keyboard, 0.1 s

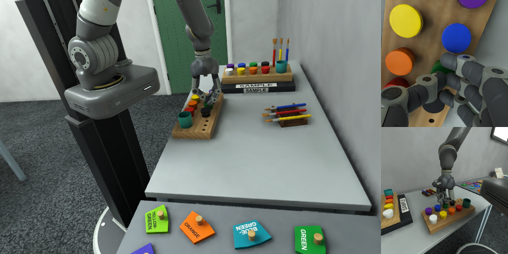R 11 446 922, 0 100 0, 100 0 -1, 0, tips 0 -8 174, 30 3 177, 0 10 177, -30 4 177. Base. Camera 530, -8 53 84, 99 14 0

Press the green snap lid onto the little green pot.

> r9
